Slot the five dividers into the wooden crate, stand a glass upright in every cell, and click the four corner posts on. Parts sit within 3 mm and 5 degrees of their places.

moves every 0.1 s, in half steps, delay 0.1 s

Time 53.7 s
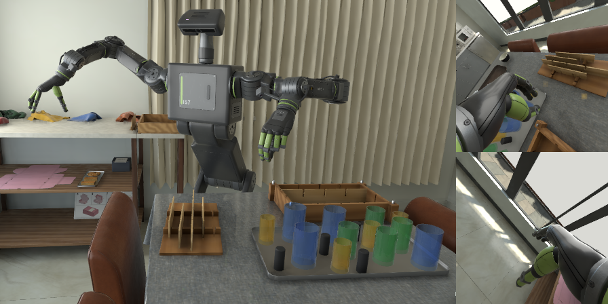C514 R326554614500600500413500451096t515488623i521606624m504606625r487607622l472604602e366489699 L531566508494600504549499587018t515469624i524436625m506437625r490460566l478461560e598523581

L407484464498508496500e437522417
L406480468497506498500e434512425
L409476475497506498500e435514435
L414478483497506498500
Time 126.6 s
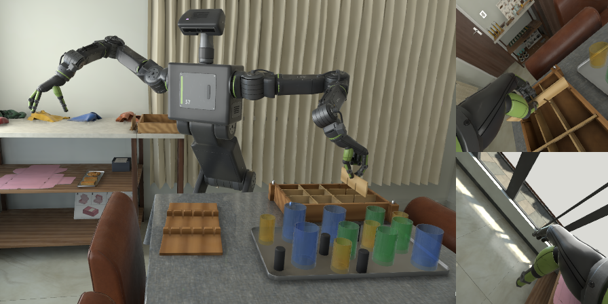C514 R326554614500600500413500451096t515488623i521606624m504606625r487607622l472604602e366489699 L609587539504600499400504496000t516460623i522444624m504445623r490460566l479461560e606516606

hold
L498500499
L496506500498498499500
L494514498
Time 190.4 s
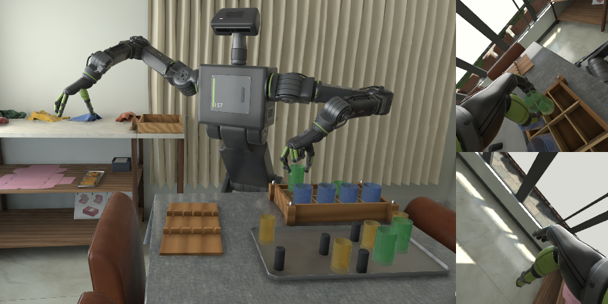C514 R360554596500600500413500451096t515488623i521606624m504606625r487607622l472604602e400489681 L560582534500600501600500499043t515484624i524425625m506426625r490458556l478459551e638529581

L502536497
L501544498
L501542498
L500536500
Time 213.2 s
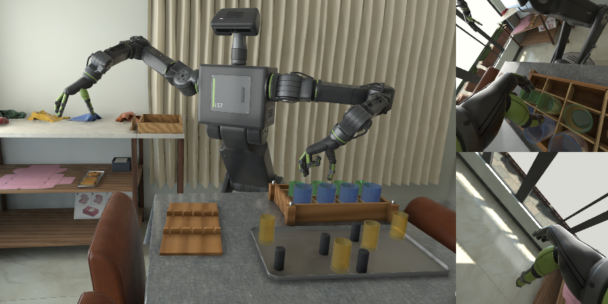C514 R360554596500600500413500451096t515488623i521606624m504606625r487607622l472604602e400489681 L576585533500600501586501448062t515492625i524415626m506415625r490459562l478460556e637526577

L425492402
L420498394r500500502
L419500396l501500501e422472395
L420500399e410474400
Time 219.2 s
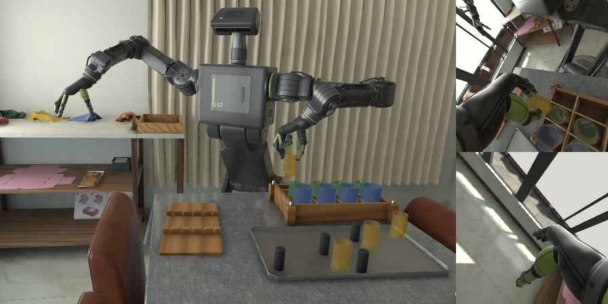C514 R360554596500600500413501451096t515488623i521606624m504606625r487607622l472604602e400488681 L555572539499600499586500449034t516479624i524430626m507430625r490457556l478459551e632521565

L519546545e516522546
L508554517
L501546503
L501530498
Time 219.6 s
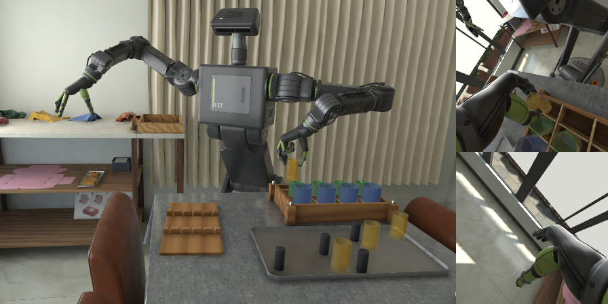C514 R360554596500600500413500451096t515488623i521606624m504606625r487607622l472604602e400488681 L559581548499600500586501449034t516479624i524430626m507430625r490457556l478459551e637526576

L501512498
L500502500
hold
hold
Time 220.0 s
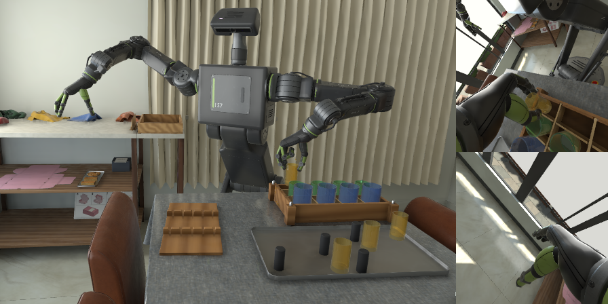C514 R360554596500600500413500451096t515488623i521606624m504606625r487607622l472604602e400488681 L559584548500600500586501449034t516479624i524430626m507430625r490457556l478459551e637525576

hold
hold
hold
L498500496
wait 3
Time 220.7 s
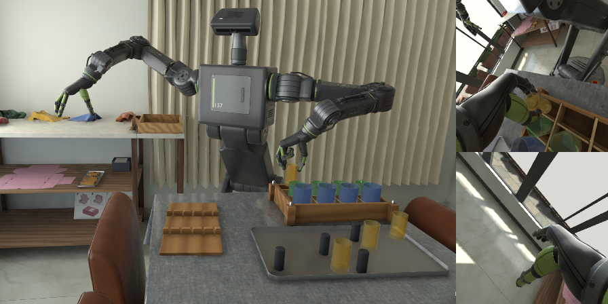C514 R360554596500600500413501451096t515488623i521606624m504606625r487607622l472604602e400488681 L558584548500600500586501449034t516479624i524430626m507430625r490457556l478459551e636525575

L502510497
L504524498
L502536497503500499500
L501542498
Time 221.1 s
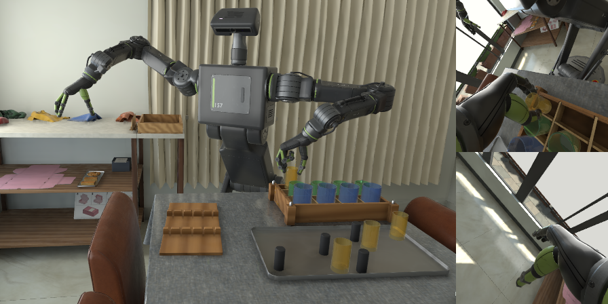C514 R360554596500600500413501451096t515488623i521606624m504606625r487607622l472604602e400488681 L559588548500600501586501449034t516479624i524430626m507430625r490457556l478459551e636525575

L501542498
L500536500
L500526500
L500518500
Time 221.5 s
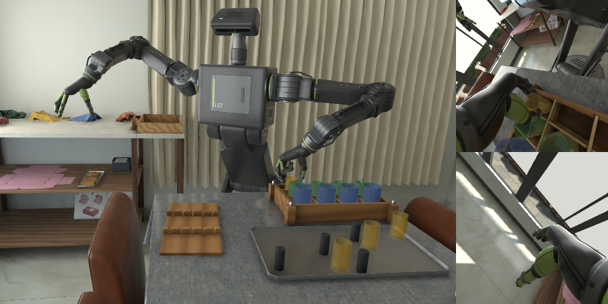C514 R360554596500600500413501451096t515488623i521606624m504606625r487607622l472604602e400488681 L559597548500600502586501449034t516479624i524430626m507430625r490457556l478459551e635525572

L500510500
hold
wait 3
Lt500491499i499505499m500504499
Lt501500500i500501500m500501500
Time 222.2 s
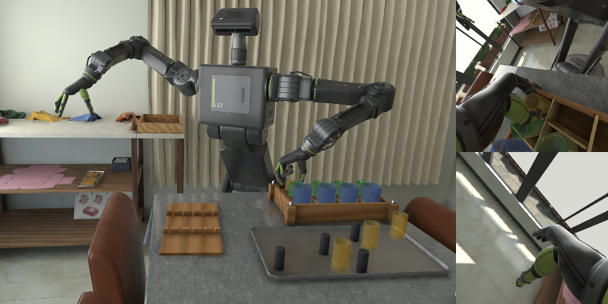C514 R360554596500600500413501451096t515488623i521606624m504606625r487607622l472604602e400488681 L559599548500600501586501449034t516479624i524430626m507430625r490457556l478459551e635525571

Lt500502500i500498500m500498500
L501496498t500503500i500496500m500496500
L501482498t500508500i500489500m500490500r500501502l500501502
L502466497500496500500t499507500r500503503l500501504
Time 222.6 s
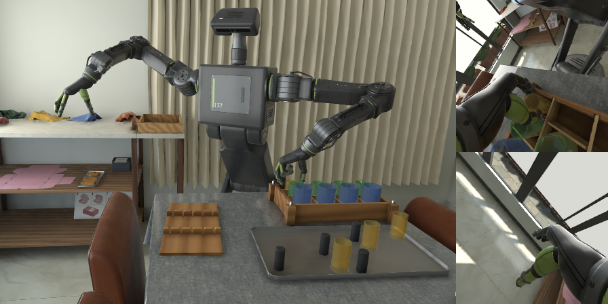C514 R360554596500600500413501451096t515488623i521606624m504606625r487607622l472604602e400488681 L559598548500600501586501449040t516482624i524428626m507428625r490457556l478459551e635525571

L516454486500482500500t499502500i500495500m500495500r500502506l500501503
L533452471500468500500r500501504l501501505
L553460451500462500500e515518557
L571470434500462500500r500500502l501501504
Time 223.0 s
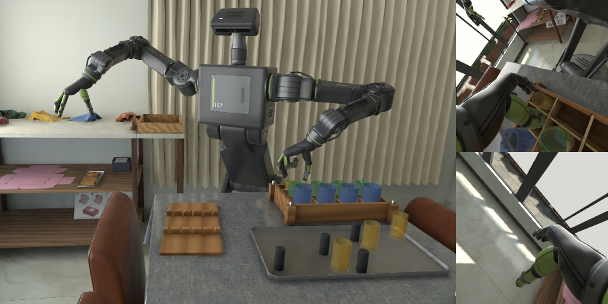C514 R360554596500600500413501451096t515488623i521606624m504606625r487607622l472604602e400488681 L562590544500600501592501460053t515487625i524419626m507420626r490460562l478460556e638525578

L581478421500462500500r500500502l500500502
L589486417501462498500r500500502l500500501
L590492415501462498500r500500502
L590496415500462500500r500500502
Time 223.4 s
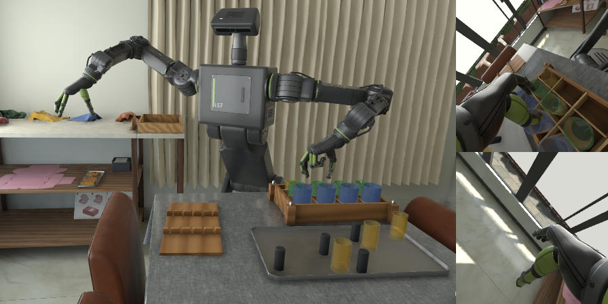C514 R360554596500600500413500451096t515488623i521606624m504606625r487607622l472604602e400488681 L579585529499600501599501488052t515487625i524419626m507420626r490460564l478461559e639528585

L591498413498462499500e496500483
L591500413499462497500e495500475
L590504415499462497500e492498469
L587508416498462499500
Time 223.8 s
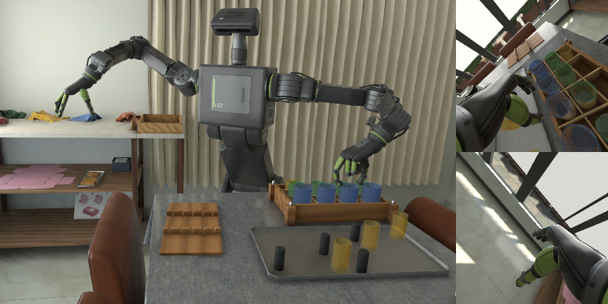C514 R360554596500600500413500451096t515488623i521606624m504606625r487607622l472604602e400489681 L600584511499600501599501516052t515487625i524419626m507420626r490460566l479461559e638527582

L582512420497462498500
L574518429499462497500
L561520442499462497500
L546524454499462497500
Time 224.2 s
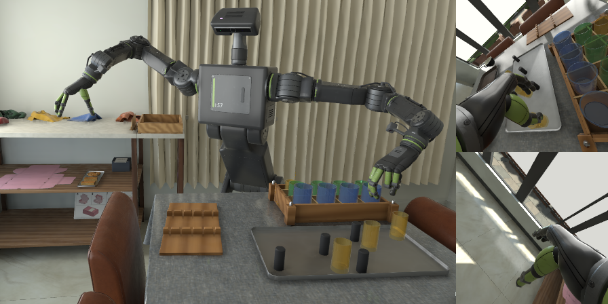C514 R360554596500600500413500451096t515488623i521606624m504606625r487607622l472604602e400488681 L618587494499600501590500544052t515487625i524419626m507420626r490460566l479461559e636525573

L528526471499472497500
L514524485498482499500
L506516494
L502506497
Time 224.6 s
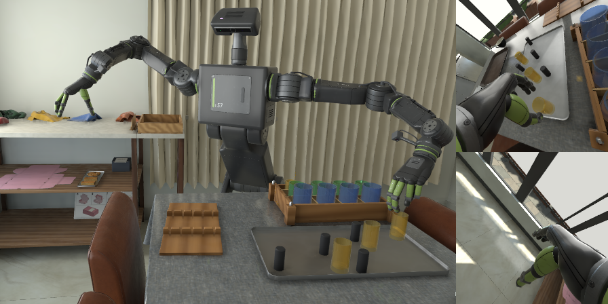C514 R360554596500600500413500451096t515488623i521606624m504606625r487607622l472604602e400488681 L625592487500600501579500562052t515487625i524419626m507420626r490460566l479461559e634524569

L498502499499500497500
hold
hold
hold
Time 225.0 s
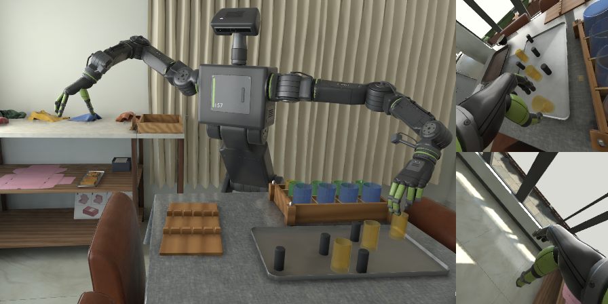C514 R360554596500600500413500451096t515488623i521606624m504606625r487607622l472604602e400488681 L626594487501600500578499563052t515487625i524419626m507420626r490460566l479461559e634524569

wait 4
L497510501
L497520501
L498526499
L500524500
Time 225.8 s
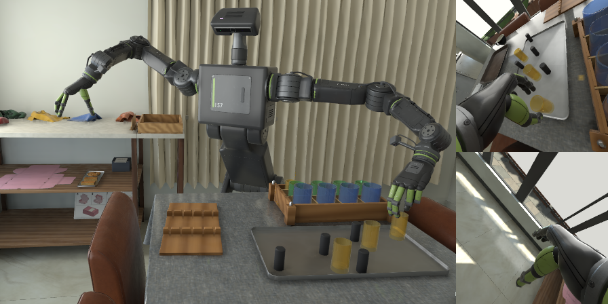C514 R360554596500600500413500451096t515488623i521606624m504606625r487607622l472604602e400488681 L626596487501600500578499563052t515487625i524419626m507420626r490460566l479461559e634524568

L500518500
L498512499
hold
hold
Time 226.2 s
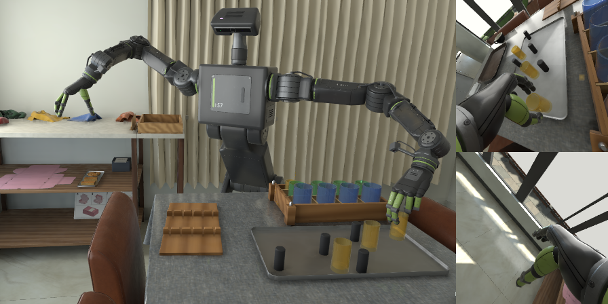C514 R360554596500600500413500451096t515488623i521606624m504606625r487607622l472604602e400488681 L626600487501600500578499563052t515487625i524419626m507420626r490460566l479461559e633524566

hold
Lt500495500i500506500m500506500
hold
Lt500495500i500506500m500506500
Lt500496500i500507500m500506500
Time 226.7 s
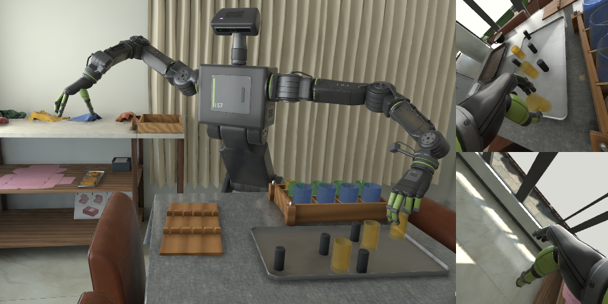C514 R360554596500600500413500451096t515488623i521606624m504606625r487607622l472604602e400488681 L626600487501600500578499563044t515483625i524424626m507424626r490460566l479461559e633524566

Lt500496500i500507500m500506500
Lt500496500i500508500m500506500
Lt500498499i499503499m500501499
Lt501491498i499505498m500503498r500500499l500500499
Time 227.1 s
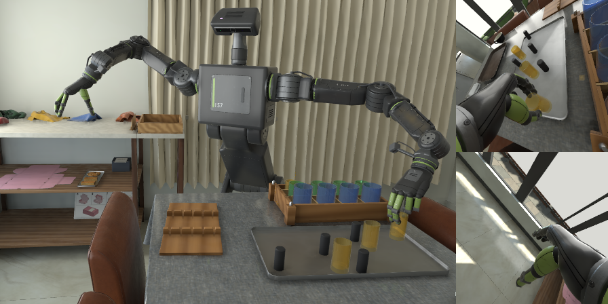C514 R360554596500600500413500451096t515488623i521606624m504606625r487607622l472604602e400488681 L626600487501600500578499563036t515481625i524430626m507430626r490460566l479461559e633524566

Lt501483497i499507498m499505498r500500497l501500497
Lt502480496i499510498m499507498
L499488502r500500497l501499497
L499472502i498511497m500509497r500500497
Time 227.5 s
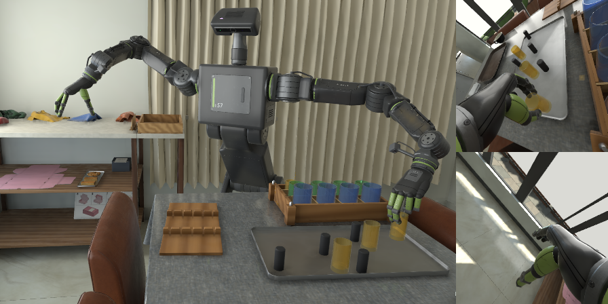C514 R360554596500600500413500451096t515488623i521606624m504606625r487607622l472604602e400488681 L626601487501600500578499563034t515479624i524430626m506430625r490460563l479461557e633524566

L497452501500508500500r500500497l500500498
L497436501500520500500r500500497l500500498
L497420512500530500500
L494410532502534501500t501482496m500508498r500499497l500499498
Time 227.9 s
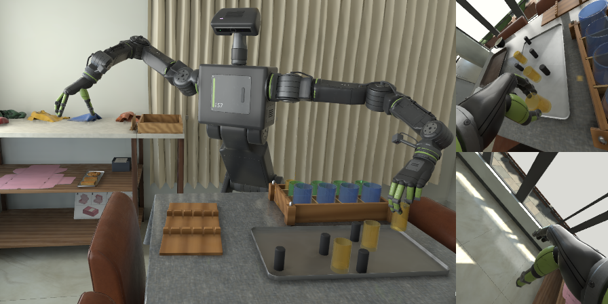C514 R360554596500600500413500451096t515488623i521606624m504606625r487607622l472604602e400488681 L625591487501600500582499557034t515479624i524431626m506431625r490460560l479460554e634524568

L491416558502536501500
L486434588502536501500
L483456612502536501500r500499499l500499499
L481478623500538500500
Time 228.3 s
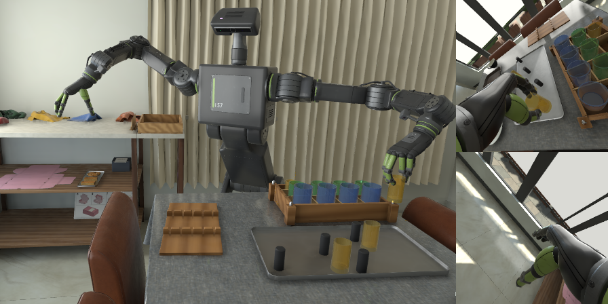C514 R360554596500600500413501451096t515488623i521606624m504606625r487607622l472604602e400488681 L623575498500600500594500534034t515479624i524431626m506431625r490459557l479459552e637525576

L481492626500538500500
L479498625502536501500r499499499e507530585
L481500623503536502500
L481500623503538502500
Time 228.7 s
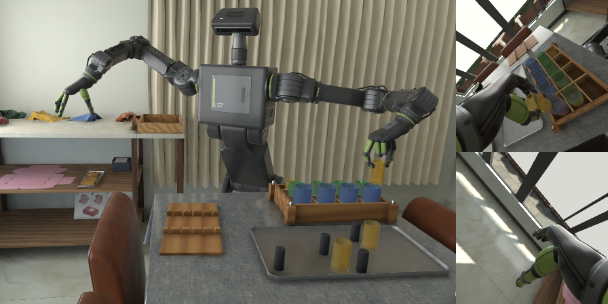C514 R360554596500600500413500451096t515488623i521606624m504606625r487607622l472604602e400488681 L620572525500600499600500508034t515479624i524431626m506431625r490458556l478458551e640531596

L481504619503538499500
L480510609502538501500e493476581
L486524581503536502500e496460554
L492544542503532502500
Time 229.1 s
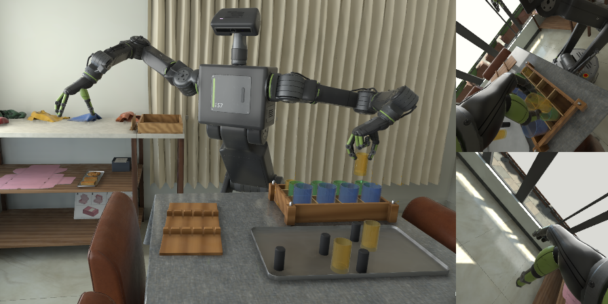C514 R360554596500600500413500451096t515488623i521606624m504606625r487607622l472604602e400489681 L616573550500600499598499480034t515479624i524431626m506431625r490458556l478458551e639532614

L494554513502522501500
L497546501502510501500
L500528500
L500510500
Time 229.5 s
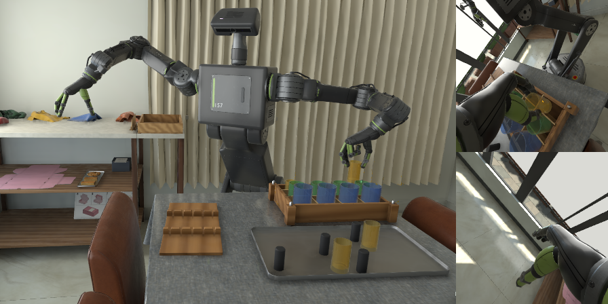C514 R360554596500600500413500451096t515488623i521606624m504606625r487607622l472604602e400489681 L615583556499600500593501464034t515479624i524431626m506431625r490458556l478458551e639529616

L498502499
hold
hold
hold
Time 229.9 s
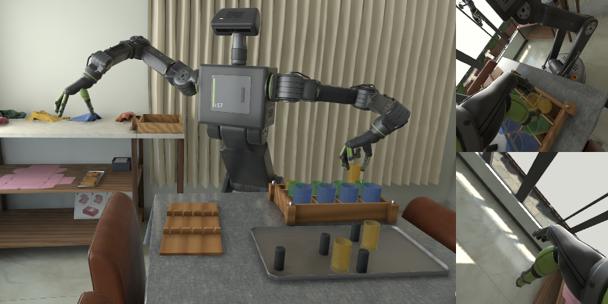C514 R360554597500600500413500451096t515488623i521606624m504606625r487607622l472604602e400488681 L615584556499600500593501464034t515479624i524431626m506431625r490458556l478458551e639529615

hold
L501510498
L501524498
L501534498
L499542497499500497500
